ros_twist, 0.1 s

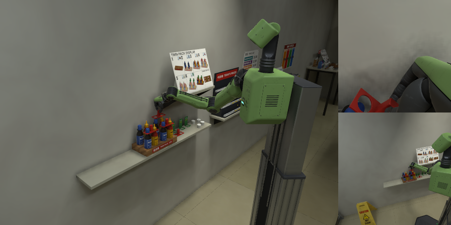R 528 -539 237, 1 -31 -95, 66 -71 24, 4, tips 16 32 124, 16 56 126, 7 45 63, -10 44 55. Base. Camera 559 1091 844, -6 -93 -36, -100 6 2

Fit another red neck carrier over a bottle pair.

twist: {linear: {x: 0.001, y: -0.006, z: -0.064}, angular: {x: 0.06, y: 0.02, z: 0.00}}
gripper: {position: 0.000}
thumb: {thumb_x: 0.000, thumb_y: 0.000, thumb_z: 0.000}
index: {index_x: 0.000, index_y: 0.000, index_z: 0.000}
middle: {middle_x: 0.000, middle_y: 0.000, middle_z: 0.000}
ring: {ring_x: 0.000, ring_y: 0.000, ring_z: 0.000}
cmd_vel: {linear: {x: 0.000, y: 0.000}, angular: {z: 0.00}}
